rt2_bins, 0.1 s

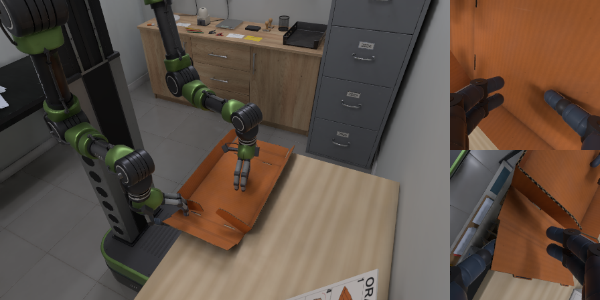R 373 -232 856, 42 39 -82, 61 55 57, 53, tips 0 -36 145, 12 34 147, -12 34 147. L 492 -10 835, 12 -56 -82, -14 81 -57, 48, tips 0 32 144, 12 -33 147, -12 -33 147. Base. Camera 790 -667 1595, -37 67 -64, 89 45 -4

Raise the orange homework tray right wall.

0 131 135 137 132 124 124 153 128 128 128 128 128 128 128 128 128 128 128 128 128 128 128 87 128 128 128 128 128 128 128 128 128 128 128 128
